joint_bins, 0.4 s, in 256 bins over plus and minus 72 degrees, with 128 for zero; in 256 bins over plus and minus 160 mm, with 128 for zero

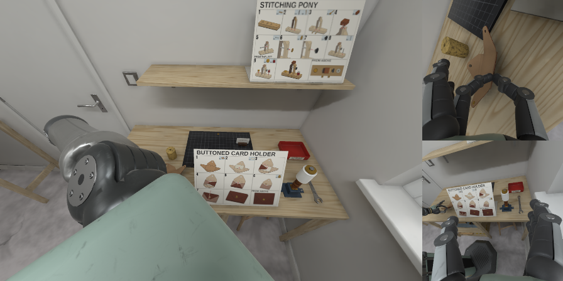R joints 51 119 -53 141 -11 31 -171, 402 -248 459, 46 76 -46, 80 -58 -16, 126, tips 0 -75 145, 23 74 147, 0 74 147, -23 74 147. L joints -54 76 -54 129 84 -35 94, 164 472 68, 57 41 -71, -15 -80 -58, 0, tips 0 8 144, 23 -82 144, 0 -6 146, -23 -82 144. Torso joints 848. Base. Head 48 47. Camera 105 59 754, 46 51 -73, 74 -67 0

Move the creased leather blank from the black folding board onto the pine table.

128 128 129 128 128 128 129 255 128 128 128 128 128 128 128 128 128 128 128 128 119 115 151 125 128 108 135 1 128 128 128 128 128 128 128 128 128 128 128 128 127 128 128 128 128 128
